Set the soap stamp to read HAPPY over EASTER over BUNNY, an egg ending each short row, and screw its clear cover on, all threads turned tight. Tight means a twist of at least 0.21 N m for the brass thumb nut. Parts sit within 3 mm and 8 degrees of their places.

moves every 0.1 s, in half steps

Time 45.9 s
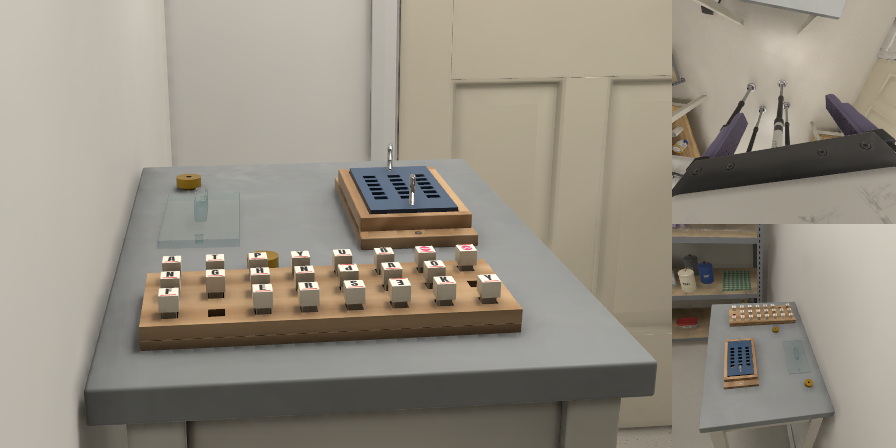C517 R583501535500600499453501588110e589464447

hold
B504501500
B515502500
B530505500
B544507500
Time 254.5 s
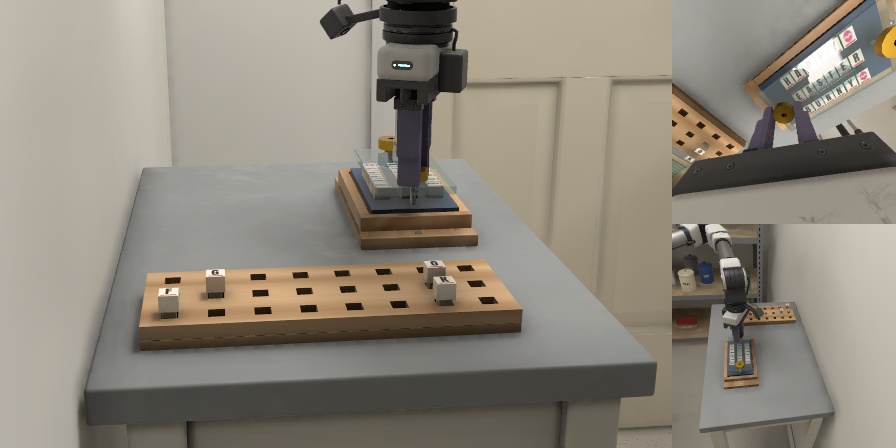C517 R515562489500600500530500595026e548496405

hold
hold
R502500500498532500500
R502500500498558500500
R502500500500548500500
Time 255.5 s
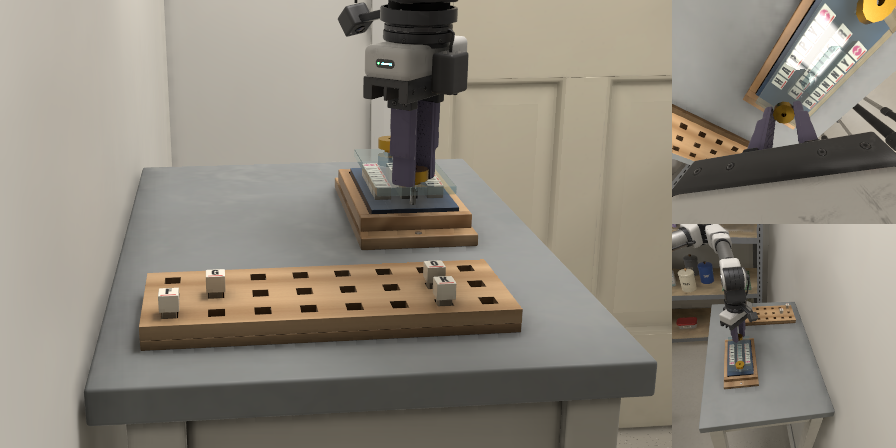C517 R515562489500600500557500582027e548496405

R500500500500558500500
R500500500500548500500
hold
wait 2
R502500502500502500510
R502500502500500500507
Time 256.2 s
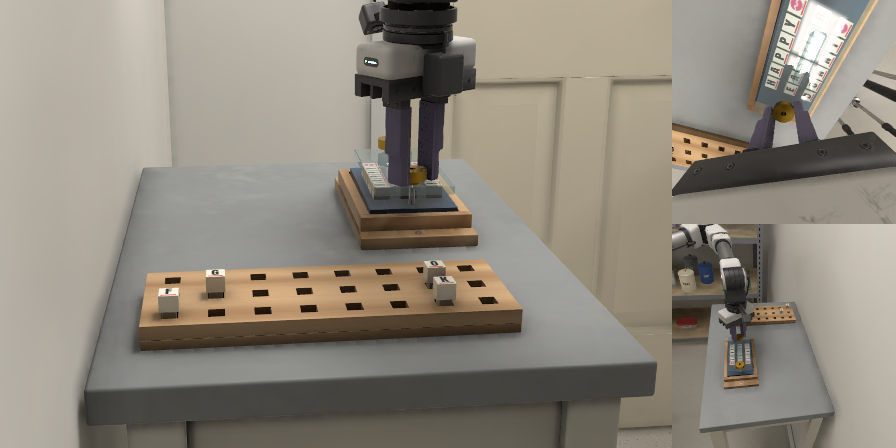C517 R515562489500600500576500564027e548497405

hold
hold
hold
hold
R502482500
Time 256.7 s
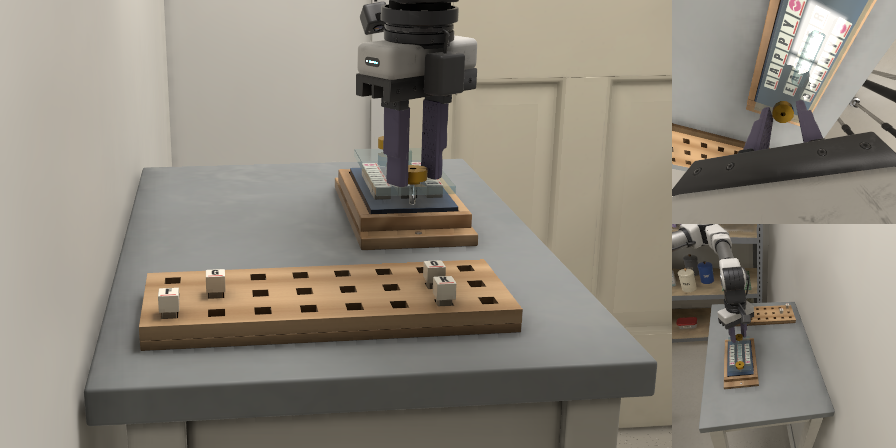C517 R515562489500600500576500564034e548497405

R504450500
R514422501500500500526
R530408503
R544412506
R554422508
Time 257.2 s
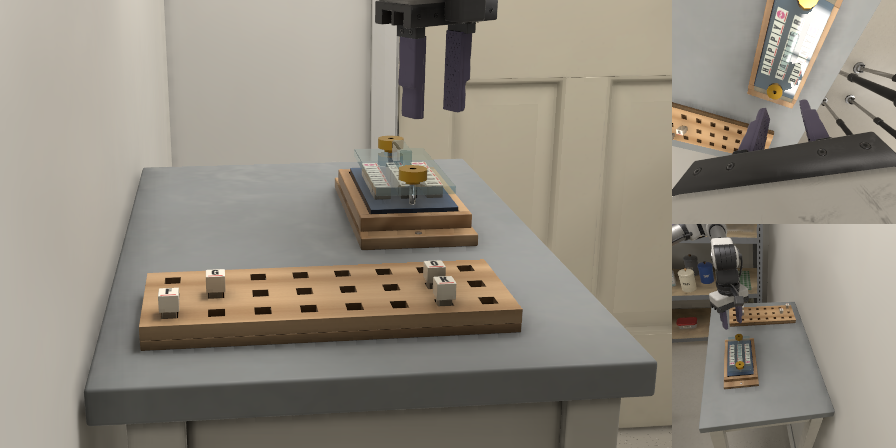C517 R520544490499600500576500564050e551488404

R552440506
R544460506
R528478503
hold
R504498500
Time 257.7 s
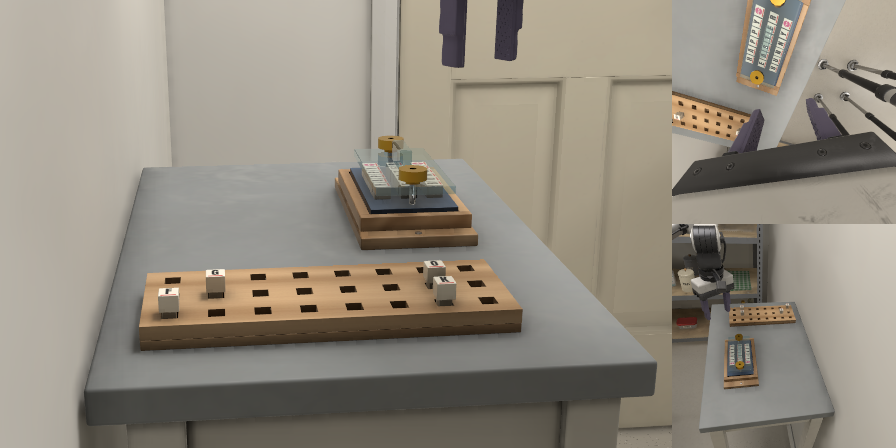C517 R530534491499600500576501564060e554483404

hold
hold
hold
hold
hold
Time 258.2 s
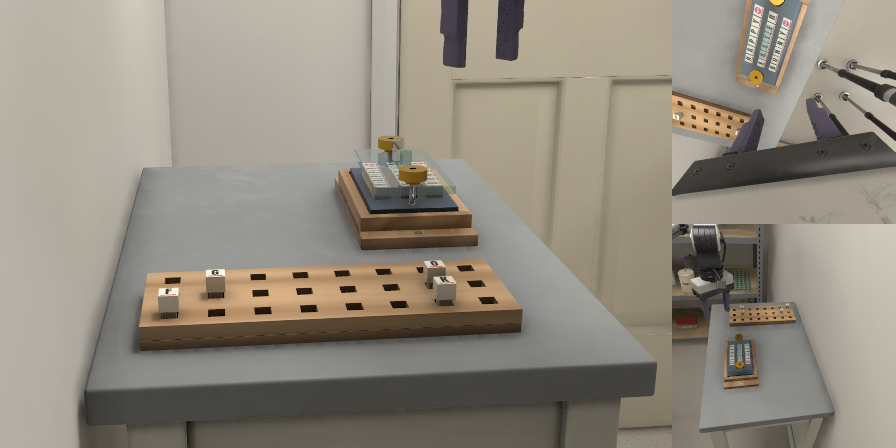C517 R530534491500600500576500564060e554483404

hold
hold
hold
hold
hold
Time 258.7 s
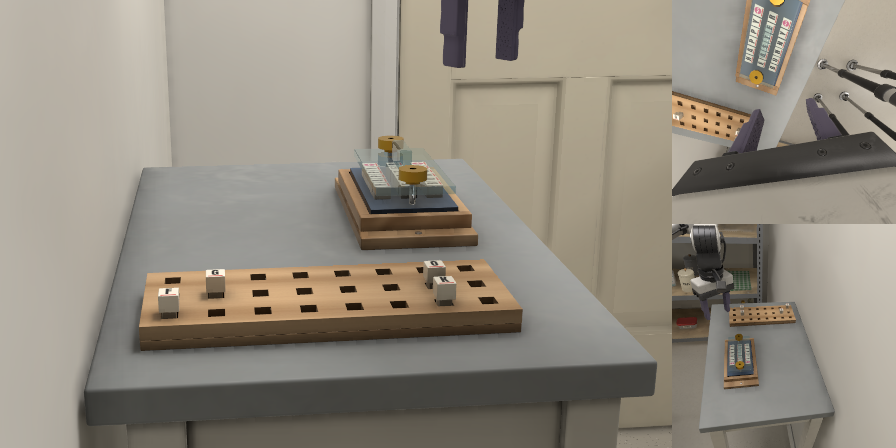C517 R530534491500600500576500564060e554483404

done
